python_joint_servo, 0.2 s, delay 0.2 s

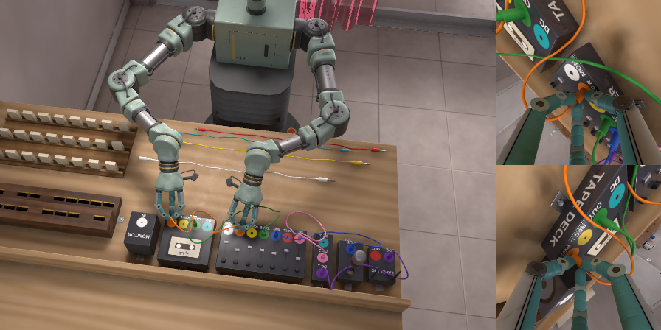R joints 89 35 -89 86 74 -69 70, 722 -185 82, 70 10 -70, 69 13 71, 11, tips 0 -15 146, 9 9 145, -8 9 145. L joints 90 18 -93 78 73 -72 81, 725 45 75, 69 -13 -71, -70 11 -70, 13, tips 0 20 147, 9 -7 144, -8 -7 144. Torso joints 228. Base. Camera 1314 124 1511, -49 -5 -87, -13 99 1
right.servo_j([1.548, 0.615, -1.549, 1.495, 1.285, -1.202, 1.213])
right.gripper.move(0.011)
right.move_thumb(0.000, -0.015, 0.146)
right.move_index(0.009, 0.009, 0.145)
right.move_middle(-0.008, 0.009, 0.145)
left.servo_j([1.577, 0.313, -1.615, 1.355, 1.281, -1.248, 1.407])
left.gripper.move(0.013)
left.move_thumb(0.000, 0.020, 0.147)
left.move_index(0.009, -0.007, 0.144)
left.move_middle(-0.008, -0.007, 0.144)
torso.move(0.228)
base.move(0.000, 0.000, 0.000)

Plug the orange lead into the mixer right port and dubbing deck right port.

right.servo_j([1.526, 0.607, -1.559, 1.473, 1.289, -1.190, 1.198])
right.gripper.move(0.000)
right.move_index(-0.002, 0.000, 0.138)
right.move_middle(0.003, 0.001, 0.138)
left.servo_j([1.565, 0.305, -1.620, 1.333, 1.291, -1.240, 1.389])
left.gripper.move(0.000)
left.move_index(-0.001, 0.000, 0.138)
left.move_middle(0.002, 0.000, 0.138)
